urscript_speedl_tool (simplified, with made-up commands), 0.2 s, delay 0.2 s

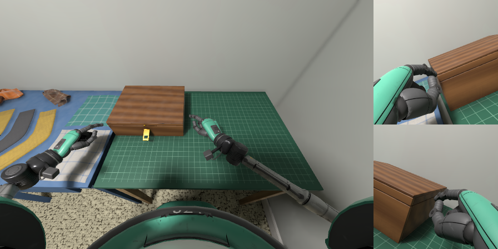R 42 476 344, -50 74 44, -17 -58 80, 0, tips 33 78 94, 29 110 122, 5 40 64, -10 38 59, -22 38 55. L -388 469 284, 41 76 50, -3 56 -83, 0, tips 32 -78 94, 29 -109 121, 5 -40 64, -10 -38 59, -22 -38 55. Base. Head 0 48. Camera 547, 0 79 61, 100 0 0

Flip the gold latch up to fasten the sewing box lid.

right: speedl(in_tool([-0.012, -0.020, -0.033, 0.15, -0.02, -0.35]), a=5)
right: rq_move(255)
right: set_thumb([0.000, 0.000, 0.000])
right: set_index([0.000, 0.000, 0.000])
right: set_middle([0.000, 0.000, 0.000])
right: set_ring([0.000, 0.000, 0.000])
right: set_little([0.000, 0.000, 0.000])
left: speedl(in_tool([0.110, 0.053, 0.004, -0.04, -0.24, -0.02]), a=5)
left: rq_move(255)
left: set_thumb([0.000, 0.000, 0.000])
left: set_index([0.000, 0.000, 0.000])
left: set_middle([0.000, 0.000, 0.000])
left: set_ring([0.000, 0.000, 0.000])
left: set_little([0.000, 0.000, 0.000])
set_base([0.000, 0.000, 0.00])
set_head([0.00, 0.00])
